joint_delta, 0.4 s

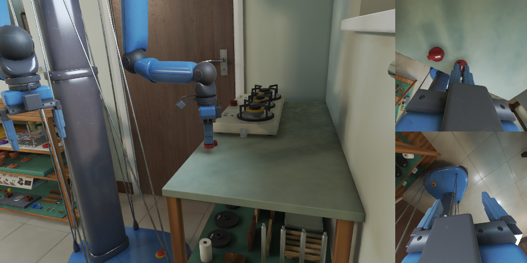R joints 2 -36 141 0 -105 -2, 215 -220 175, 0 0 -100, 0 -100 0, 94. L joints 11 -19 108 0 -89 37, 312 259 47, 0 0 -100, 74 -68 0, 10. Torso joints 784. Base. Camera 957 -358 384, -71 63 -32, 68 73 -7

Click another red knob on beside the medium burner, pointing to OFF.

L500497595500407500490 B500500500
